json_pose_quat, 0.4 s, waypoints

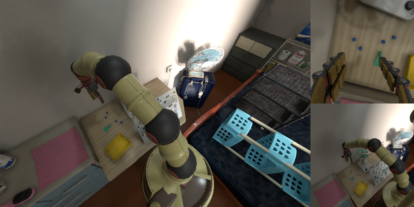R 721 123 260, 1 0 -100, -96 -29 -1, 66. Base. Camera 36 147 965, 44 -37 -81, -64 -77 1
{"arm": {"position": [0.721, 0.123, 0.260], "rotation": [0.003, -0.804, 0.594, -0.004], "gripper": 0.066}, "base": [0.000, 0.000, 0.000]}

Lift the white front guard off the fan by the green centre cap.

{"arm": {"position": [0.718, 0.027, 0.345], "rotation": [0.001, -0.851, 0.525, -0.001]}}
